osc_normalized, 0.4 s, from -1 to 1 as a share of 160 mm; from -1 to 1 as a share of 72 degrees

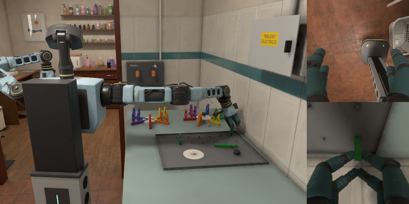R 304 -830 68, 8 -40 -91, 98 20 0, 5, tips 19 -11 130, 19 10 130, -19 4 127, -19 -6 128. L 407 282 226, 0 0 -100, 0 -100 0, 112, tips 19 66 131, 19 -66 131, -19 -66 131, -19 66 131. Base. Camera -996 -483 582, 96 8 -28, 8 -100 -1

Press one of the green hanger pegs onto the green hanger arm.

[-0.026, 0.016, 0.117, 0.001, 0.001, -0.007, 1.00, 0.000, 0.000, 0.000, 0.000, 0.000, 0.000, 0.000, 0.000, 0.000, 0.000, 0.000, 0.000, 0.000, 0.000, 0.000, 0.000, 0.000, 0.000, -1.00, 0.000, 0.000, 0.000, 0.000, 0.000, 0.000, 0.000, 0.000, 0.000, 0.000, 0.000, 0.000, 0.000, 0.000, 0.000]
